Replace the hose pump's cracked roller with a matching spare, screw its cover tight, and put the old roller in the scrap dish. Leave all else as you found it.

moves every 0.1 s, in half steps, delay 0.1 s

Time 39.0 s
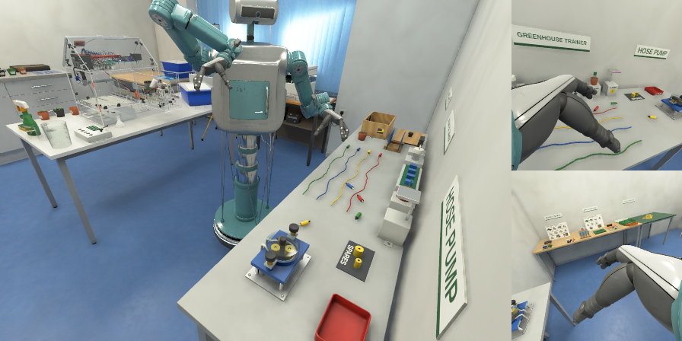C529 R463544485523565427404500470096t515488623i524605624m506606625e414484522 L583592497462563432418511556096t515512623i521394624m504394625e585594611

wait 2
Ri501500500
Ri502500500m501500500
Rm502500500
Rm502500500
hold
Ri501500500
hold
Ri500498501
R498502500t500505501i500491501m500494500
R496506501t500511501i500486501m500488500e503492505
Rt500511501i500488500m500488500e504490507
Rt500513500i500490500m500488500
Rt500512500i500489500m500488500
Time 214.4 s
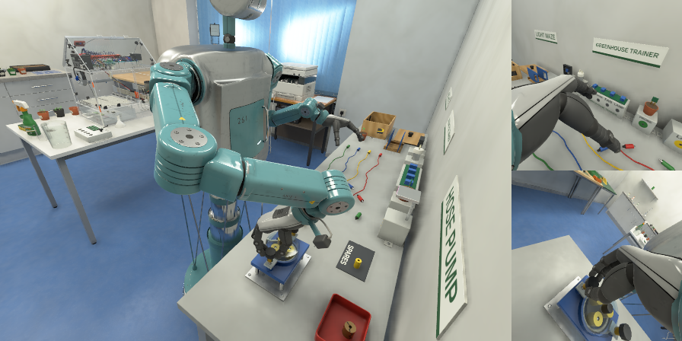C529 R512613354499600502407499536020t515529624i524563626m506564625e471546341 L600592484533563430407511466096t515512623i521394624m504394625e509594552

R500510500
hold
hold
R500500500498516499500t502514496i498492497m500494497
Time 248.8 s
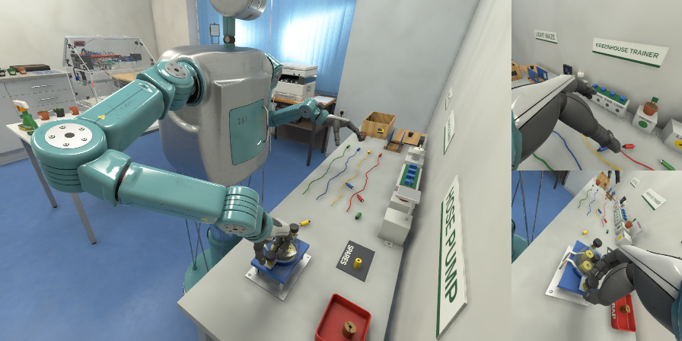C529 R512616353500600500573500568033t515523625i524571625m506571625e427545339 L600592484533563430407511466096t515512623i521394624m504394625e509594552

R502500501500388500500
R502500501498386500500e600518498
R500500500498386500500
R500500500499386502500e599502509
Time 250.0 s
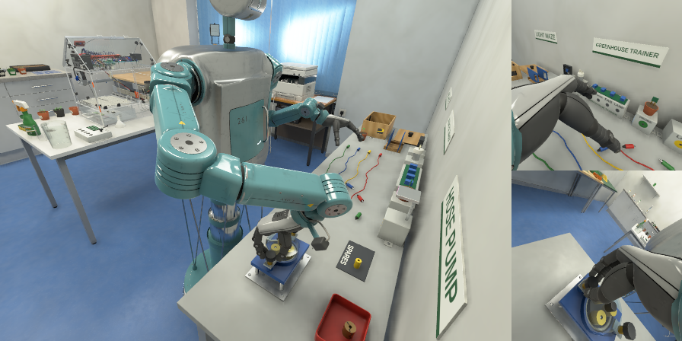C529 R512615354500600500407500537022t515527625i524565626m506564626e471548342 L600592484533563430407511466096t515512623i521394624m504394625e509594552

R500500498500528500500t501514497i499493498m500496498
R500500498500558500500t501512497
R500500500500588500500e458498488
R498502500500606500500i499493498m499495498
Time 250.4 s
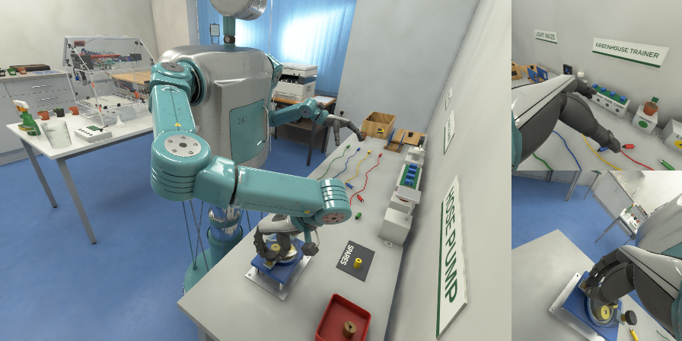C529 R513615354500600500421500562020t514529624i524564625m507564625e469549341 L600592484533563430407511466096t515512623i521394624m504394625e509594552

R498500499500612500500t503512497m499494498
R498500499500614500500t503513497i499492498
R498500499501614498500t503515496i498492498m500493498
R498500499501612498500
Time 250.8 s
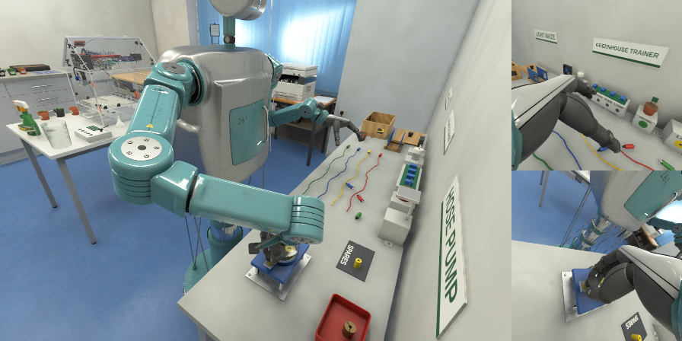C529 R512616354500600499491501600019t514529624i524564625m506564625e454549338 L600592484533563430406511466096t515512623i521394624m504394625e509594552

R498502499500612500500m500493497
R498502500500610500500t504515496i499491497
R498502499500606498500
R498502499500596498500
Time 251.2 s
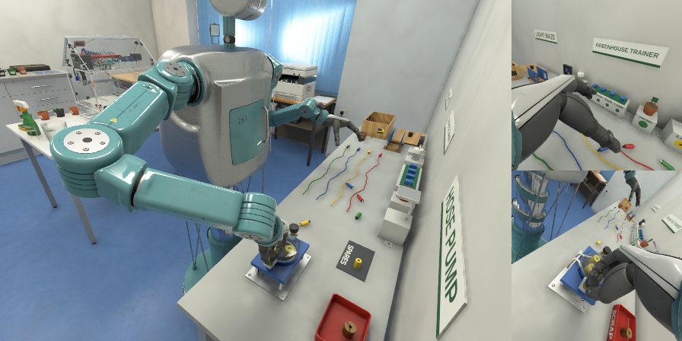C529 R512616354499600499565501576019t514530624i524564625m506564625e434546338 L600592484533563429406511466096t515512623i521394624m504394625e509594553

R498502500500582498500
R498502500500572498500
R496502501500568500500
R497502503500568500500
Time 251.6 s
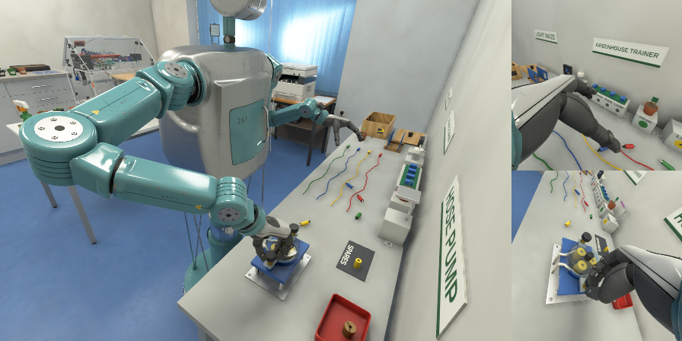C529 R512616354500600499596500528019t514530624i525564625m506564625e423542340 L600592484533563430406511466096t515512623i521394624m504394625e509594552

R499502502500570500500
R499502502500574500500e494530508
R499502502500588500500
R499502502500604498500
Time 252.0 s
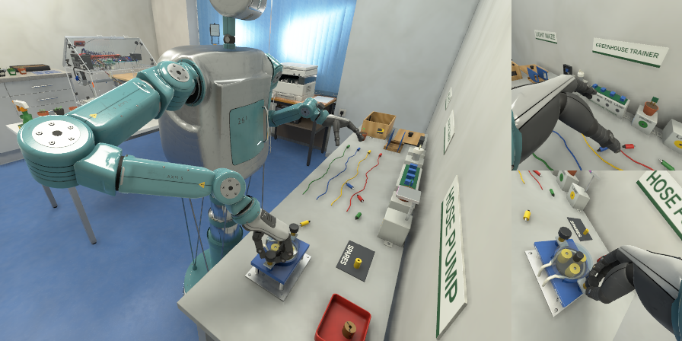C529 R512616354499600500597501476019t513530624i525564625m506565625e421544341 L600592484533563430407511466096t515512623i521394624m504394625e509594552

R500502500500614498500t506514496
R500500500498610500500t505511497i498493498m500494498
R500500500498586500500t502504499i499498499m500498499
R500500500498556500500t500499500i500501500m500501500
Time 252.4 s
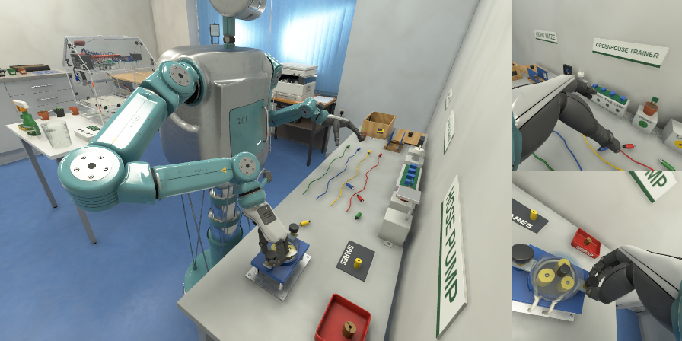C529 R512616354500600500554500416019t513530624i525564625m506565625e430558343 L600592484533563430407511466096t515512623i521394624m504394625e509594552

R498500500498528500500t501499500i500502500m500501500
Rt502499500i500502500m500502500
Rt501498500i500502500m500503500
Rt501495500i500505500m500505500
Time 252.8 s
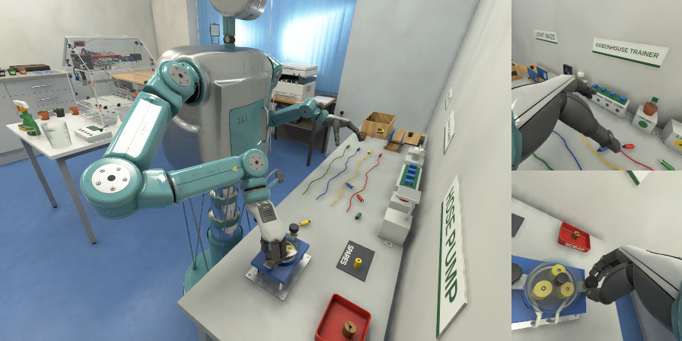C529 R512616354501600499538499408023t513528624i525566625m506566625e436564344 L600592484533563430407511466096t515512623i521394624m504394625e509594552

Rt501495500
Rt502497500i499503500
hold
R500488500
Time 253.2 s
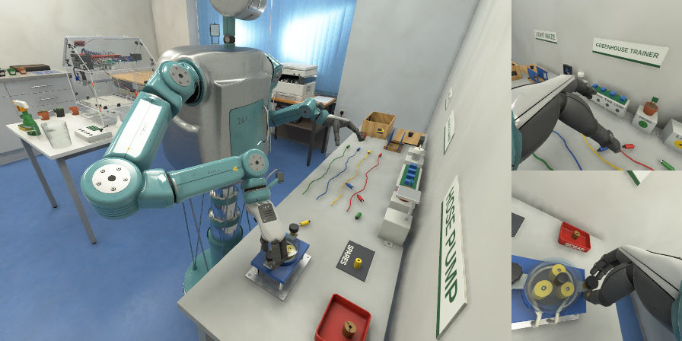C529 R512616354500600499538499408032t514523624i524571625m506571625e437564344 L600592484533563430407511466096t515512623i521394624m504394625e509594552

R500468500t500499500
R494452491498488499500t500494500i500506500m500506500
R483448481491466496500t500488500i500511500m500511500
R472456470484448494500t500487500i500512500m500512500
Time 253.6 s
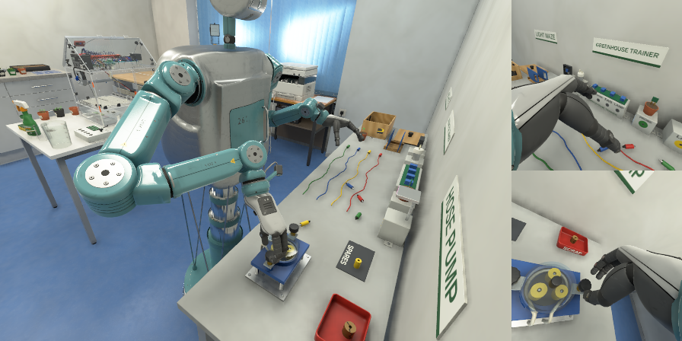C529 R511609353501600498544498410038t515520624i524574625m507574625e435561343 L600592484533563430407511466096t515512623i521394624m504394625e509594552

R464470463478436493500
R461480460476428494500m500504500
R461484460472426496500
R461484460471428499500
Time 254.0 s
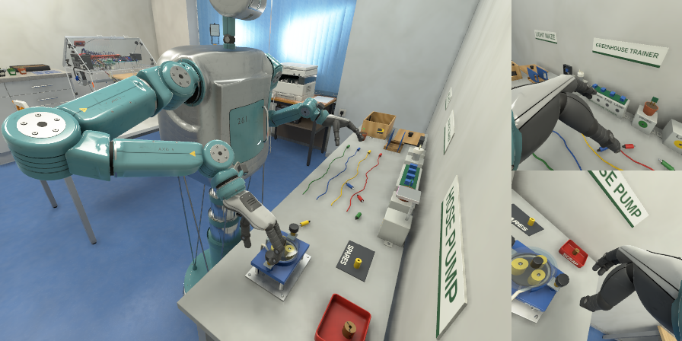C529 R504602345510598484579483441059t515509624i524584625m507584625e415542343 L600592484533563429406511466096t515512623i521394624m504394625e509594552

R461484460470430503500
R467486465474440504500
R475488473478452503500
R486492483486470501500
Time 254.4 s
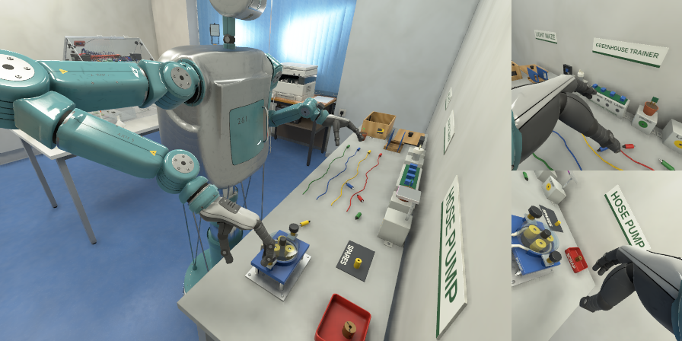C529 R497599336518594471597477487060t515509624i524584625m507584625e404522349 L600592484533563430407511466096t515512623i521394624m504394625e509594552

hold
R500500498500498500500
hold
hold
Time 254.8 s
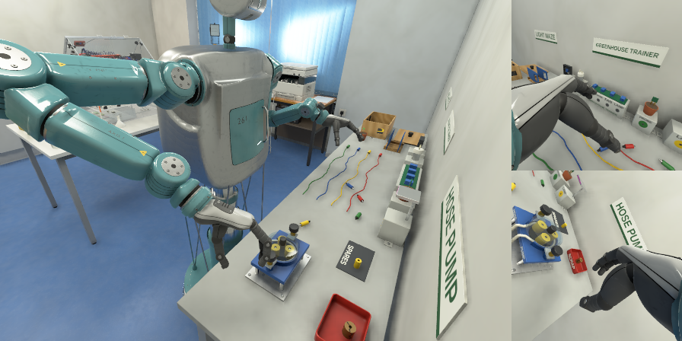C529 R496598335521593468597477498060t515509624i524584625m507584625e402519351 L600592484533563430407511466096t515512623i521394624m504394625e509594552

hold
R500500502
hold
hold
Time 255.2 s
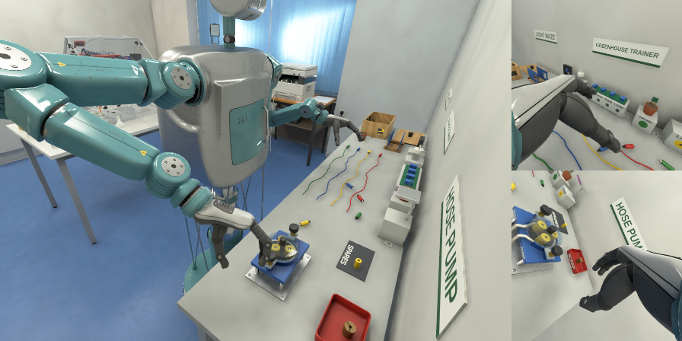C529 R496598335521593468597477498060t515509624i524584625m507584625e402519351 L600592484533563430407511466096t515512623i521394624m504394625e509594552

hold
hold
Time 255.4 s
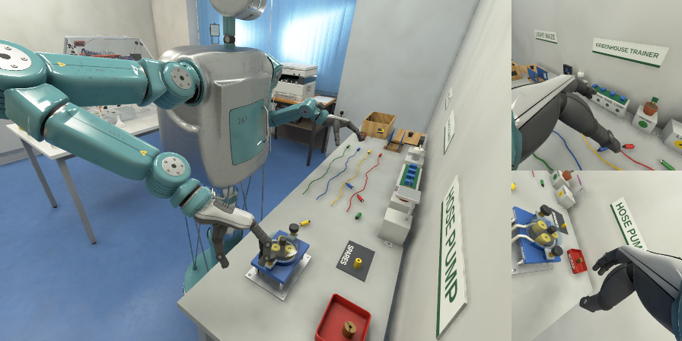C529 R496598335521593468597477497060t515509624i524584625m507584625e402519351 L600592484533563430407511466096t515512623i521394624m504394625e509594552

hold
hold
hold
hold
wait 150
done
